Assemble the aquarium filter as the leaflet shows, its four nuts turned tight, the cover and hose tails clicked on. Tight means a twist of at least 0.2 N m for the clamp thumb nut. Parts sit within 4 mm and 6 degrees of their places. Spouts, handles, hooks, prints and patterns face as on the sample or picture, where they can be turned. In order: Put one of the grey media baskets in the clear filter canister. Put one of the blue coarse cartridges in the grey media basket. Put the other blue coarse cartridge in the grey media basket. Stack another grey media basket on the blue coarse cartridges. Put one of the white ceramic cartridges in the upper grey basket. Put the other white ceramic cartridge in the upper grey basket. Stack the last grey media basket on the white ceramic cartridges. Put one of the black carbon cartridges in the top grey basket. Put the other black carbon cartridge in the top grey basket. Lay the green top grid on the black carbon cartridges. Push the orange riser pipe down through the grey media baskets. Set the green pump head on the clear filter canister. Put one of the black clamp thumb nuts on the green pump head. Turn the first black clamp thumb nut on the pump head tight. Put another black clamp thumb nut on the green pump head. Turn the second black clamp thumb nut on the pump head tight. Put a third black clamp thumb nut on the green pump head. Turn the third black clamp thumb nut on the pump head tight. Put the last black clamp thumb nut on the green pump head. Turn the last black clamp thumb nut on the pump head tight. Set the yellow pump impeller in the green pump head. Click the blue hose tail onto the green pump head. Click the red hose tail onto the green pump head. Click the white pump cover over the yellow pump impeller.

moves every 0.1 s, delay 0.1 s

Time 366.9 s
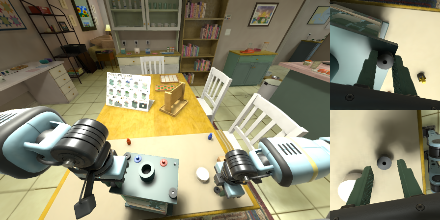C539 R560643289500600499509499400037e626551278 L461600281501600499401501515023e383543276

L499500500500554500500
L500500500500551500500
L500500500500546500500
L500500500500536500500e500499500
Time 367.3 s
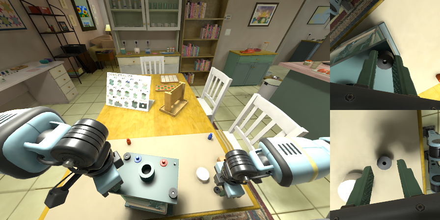C539 R560643289500600499509499400037e626551278 L461600281500600499440501580023e383543275

L500500500500526500500
L500500500500514500500
hold
hold
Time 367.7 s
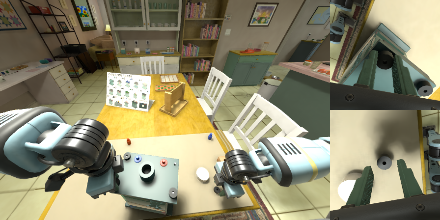C539 R560643289500600499509499400037e626551278 L461600281500600499468501595023e383544276

L500500500500491500510
L500500500500480500509
L500500500500468500500
L500500500500459500500e500497500
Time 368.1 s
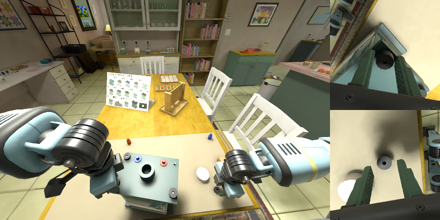C539 R560643289500600499509499400037e626551278 L461600281500600499455501589032e383544276

L500500500500452500500
L500500500500447500500
L500500500500446500500e500497500
L500500500500446500500
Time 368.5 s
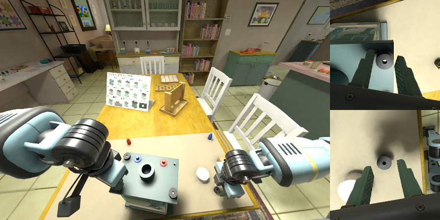C539 R560643289500600499509499400037e626551278 L461600281500600499405501530032e383543275

L500500500500446500500
L500500500500447500500e501498500
L500500500500446500500
L500499500500445500500
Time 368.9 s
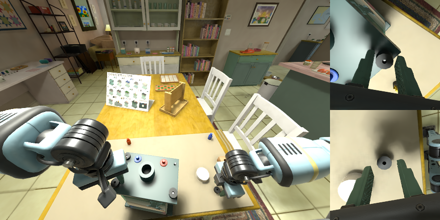C539 R560643289500600499509499400037e627551278 L461600281500600499412500452032e383542275

L500500500500446500500e500498500
L500500500500446500500
L500500500500446500500
L500500500500446500500e499497499
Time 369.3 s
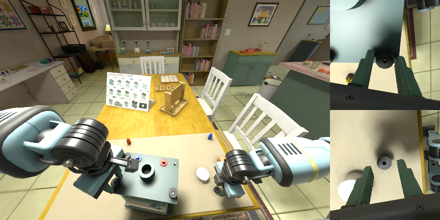C539 R560643289500600499509499400037e626551278 L461600281500600499475499403032e384541275

L500500500500446500500
L500500500500446500500
L500500500500446500500e500498500
L500500500500446500500
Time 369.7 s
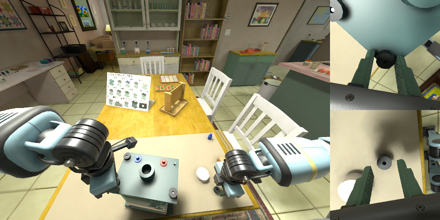C539 R560644289500600499509499400037e626552278 L461600281501600499553499415032e383541275

L500500500500446500500
L500500500500446501500e501497501
L500500500500446501500
L500499500500446500500
